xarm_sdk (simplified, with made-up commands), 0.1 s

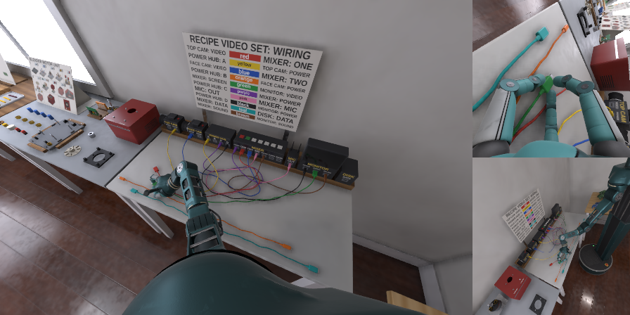R 640 201 22, 62 58 -52, 78 -45 42, 19, tips 0 -21 153, 11 6 152, -18 10 152. Base. Head -18 50. Camera 103 -24 734, 62 -20 -76, -30 -95 0
arm.set_servo_cartesian([639.7, 201.2, 21.8, 141.0, -47.6, 90.9])
arm.set_gripper_position(111)
arm.move_thumb(0.0, -20.6, 152.8)
arm.move_index(11.0, 6.4, 152.5)
arm.move_middle(-17.8, 10.3, 152.0)
base.move(0.0, 0.0, 0.0)
head.move(-17.7, 49.8)

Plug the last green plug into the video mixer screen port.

arm.set_servo_cartesian([638.8, 201.5, 18.7, 141.4, -47.8, 90.6])
arm.set_gripper_position(0)
arm.move_thumb(0.0, -6.1, 146.3)
arm.move_index(-3.4, -2.1, 142.5)
arm.move_middle(-2.3, 1.3, 143.5)
